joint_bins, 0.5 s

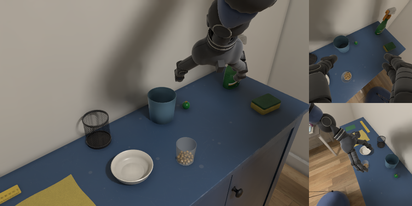R joints -30 147 21 131 -78 8 -31, 570 -510 1065, 1 -60 -80, -99 -12 8, 133, tips 0 -78 177, 15 77 179, -15 77 179. Torso joints 632. Camera 661 157 1443, 7 -81 -59, -100 -8 0

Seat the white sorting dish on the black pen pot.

108 116 148 125 142 98 74 226 128 121 126 128 134 127 128 134 127 127
